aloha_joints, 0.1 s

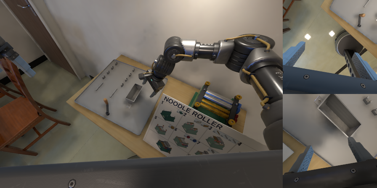R joints 82 21 -96 97 -64 -9 46, 530 -65 117, 10 28 -95, 88 42 22, 81. L joints 149 51 -134 118 -80 33 136, 423 398 394, 0 0 -100, -17 -98 0, 110. Torso joints 812. Base. Head -3 56. Camera 121 -3 676, 56 -3 -83, -5 -100 0
[2.600, 0.884, -2.337, 2.060, -1.391, 0.567, 2.381, 1.00, 1.436, 0.366, -1.676, 1.689, -1.123, -0.162, 0.805, 0.74, 0.812, 0.000, 0.000, 0.000, -0.055, 0.977]

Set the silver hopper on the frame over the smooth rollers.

[2.601, 0.885, -2.338, 2.059, -1.392, 0.567, 2.379, 1.00, 1.443, 0.347, -1.683, 1.675, -1.132, -0.158, 0.791, 0.74, 0.812, 0.000, 0.000, 0.000, -0.055, 0.977]
